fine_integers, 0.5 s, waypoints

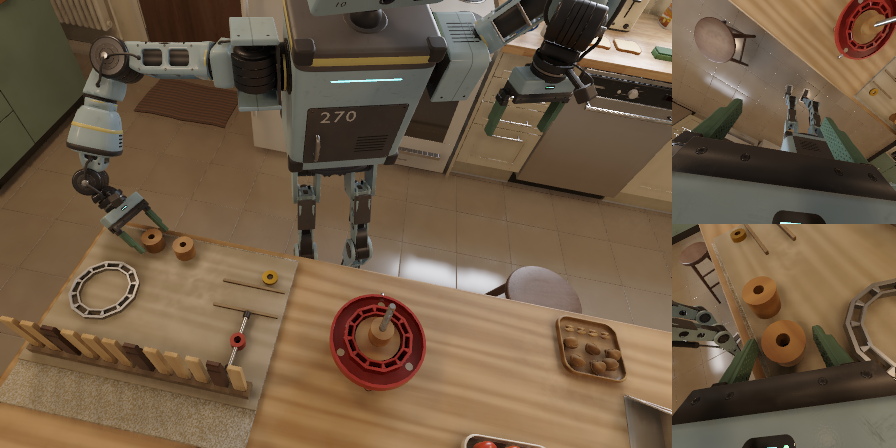R 196 -568 41, 50 58 -65, 76 -64 1, 76. L 352 251 495, 0 0 -100, 0 -100 0, 110. Base. Camera 909 -281 986, -58 19 -79, 20 98 9
19596,-56761,4097,-23360,-10935,-10826,7639,35170,25083,49490,31412,19,-2,11000,0,0,0

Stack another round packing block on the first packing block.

19579,-56765,4094,-23365,-10934,-10811,4133,35176,25074,49484,31415,19,-5,11000,-16,-12,-1
